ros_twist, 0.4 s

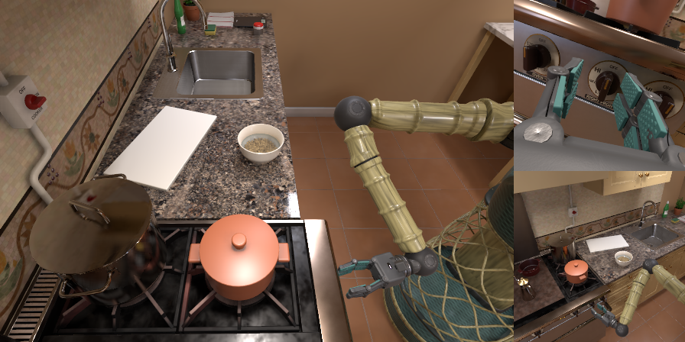R 742 -118 848, 98 -17 -2, -17 -99 1, 52. Base. Camera 1123 74 1638, -30 -62 -72, -91 42 1

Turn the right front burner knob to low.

twist: {linear: {x: 0.003, y: 0.005, z: -0.012}, angular: {x: 0.00, y: -0.03, z: 0.00}}
gripper: {position: 0.052}
cmd_vel: {linear: {x: 0.000, y: 0.000}, angular: {z: 0.000}}
